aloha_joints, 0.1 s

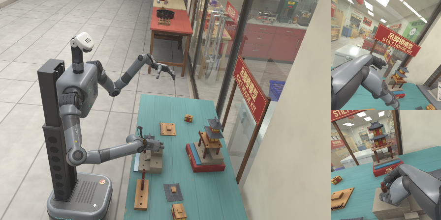R joints 14 49 -31 103 -139 27 -108, 569 -81 114, 23 74 -63, 96 -27 2, 20, tips 17 27 123, 25 64 125, 6 63 124, -14 42 58. L joints 16 28 28 122 71 -79 47, 566 297 419, 26 -88 -41, -97 -22 -13, 96, tips 17 13 122, 29 -106 124, 6 -107 125, -18 -107 121. Torso joints 707. Base. Camera 561 -1429 1273, 2 84 -55, 99 5 11
[0.286, 0.497, 0.494, 2.128, 1.245, -1.371, 0.827, 1.00, 0.017, 0.013, 0.122, 0.029, -0.106, 0.124, 0.006, -0.107, 0.125, -0.018, -0.107, 0.121, 0.243, 0.853, -0.537, 1.793, -2.430, 0.479, -1.881, 0.21, 0.017, 0.027, 0.123, 0.025, 0.064, 0.125, 0.006, 0.063, 0.124, -0.014, 0.042, 0.058, 0.707, 0.000, 0.000, 0.000]

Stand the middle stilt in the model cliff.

[0.286, 0.497, 0.494, 2.128, 1.245, -1.371, 0.827, 1.00, 0.017, 0.013, 0.122, 0.029, -0.106, 0.124, 0.006, -0.107, 0.125, -0.018, -0.107, 0.121, 0.243, 0.853, -0.536, 1.793, -2.430, 0.479, -1.881, 0.26, 0.017, 0.026, 0.123, 0.026, 0.068, 0.124, 0.006, 0.067, 0.124, -0.014, 0.040, 0.065, 0.707, 0.000, 0.000, 0.000]
